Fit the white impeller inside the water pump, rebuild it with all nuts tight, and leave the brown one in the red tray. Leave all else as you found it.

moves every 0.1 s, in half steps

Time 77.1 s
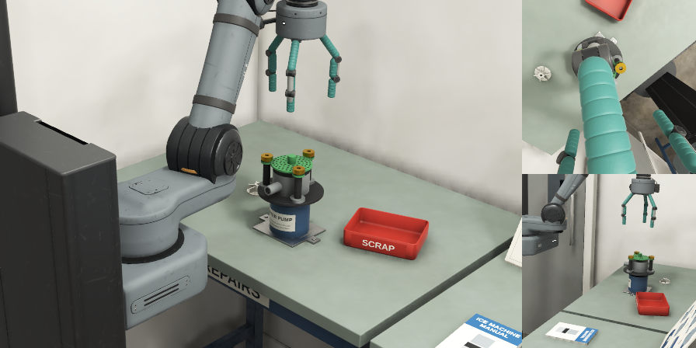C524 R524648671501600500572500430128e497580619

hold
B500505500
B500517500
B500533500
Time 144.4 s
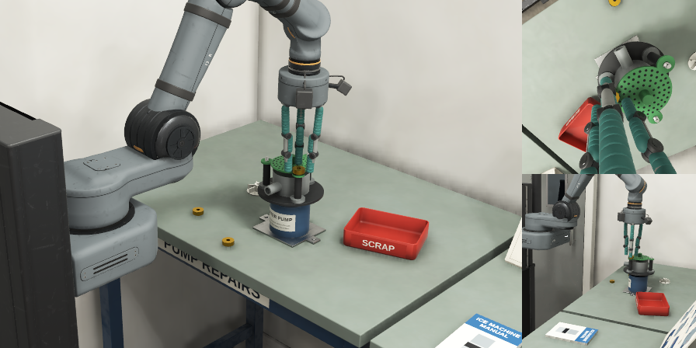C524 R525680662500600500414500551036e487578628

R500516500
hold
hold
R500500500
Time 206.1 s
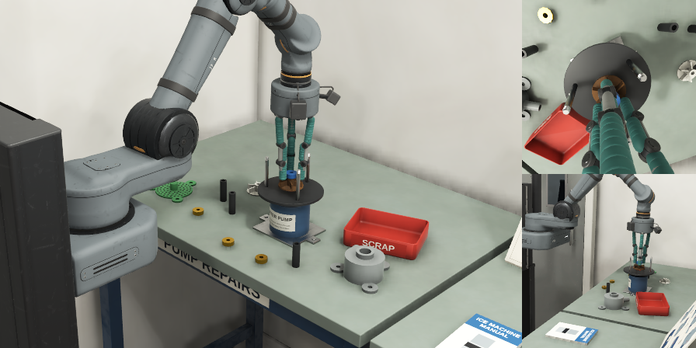C524 R522690676500600500410500543026e490584639

hold
hold
hold
hold
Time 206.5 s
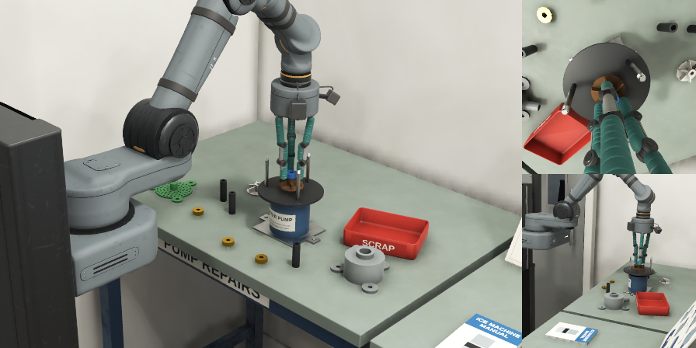C524 R522690676500600500410500543024e490584639

hold
R501498499500492500490
R501498499500450500500
R501498499500404500500
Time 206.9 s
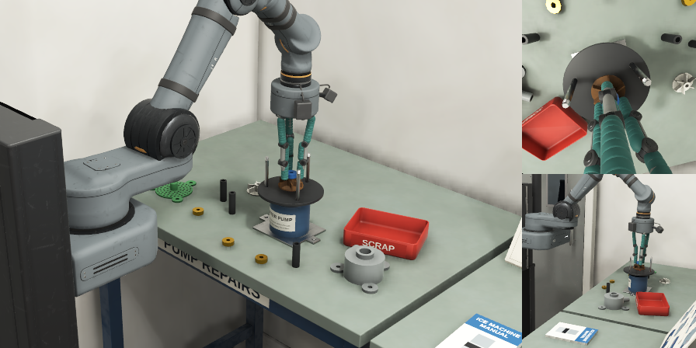C524 R522690676500600500402500518023e490584639

R501498499500384500500
R501498499503382500500
R501498499503382500500
R501498499501380501500
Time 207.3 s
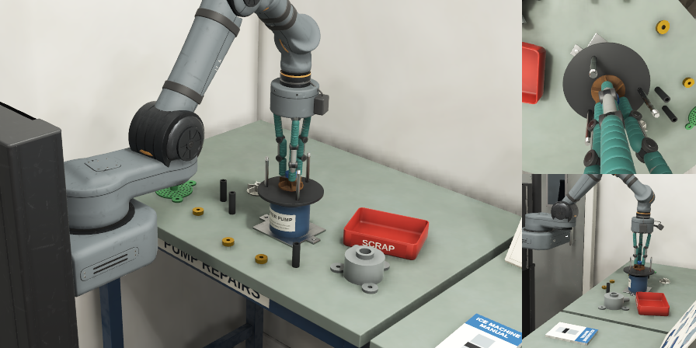C524 R522690676500600500424500435023e491585637

R501498499501382501500
R501498499501382501500
R501498499501382501500
R501498499501380501500
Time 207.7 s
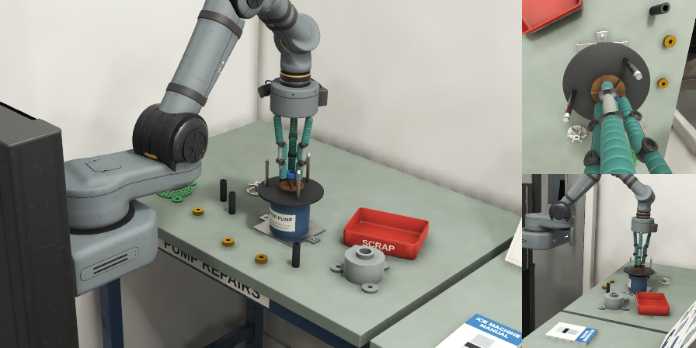C524 R522690675500600499504499400023e492585636

R501498499501380501500
R500498500501382501500
R500498500501382501500
R500498500501382501500
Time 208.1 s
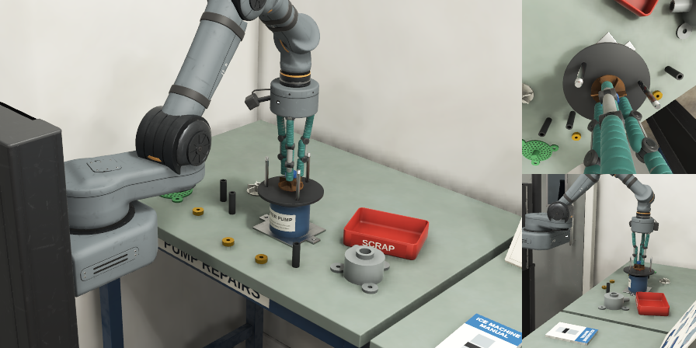C524 R522690675501600500581499441023e493586635

R500498500501382501500
R500498500501382501500
R500498500501380501500
R500498500501380501500
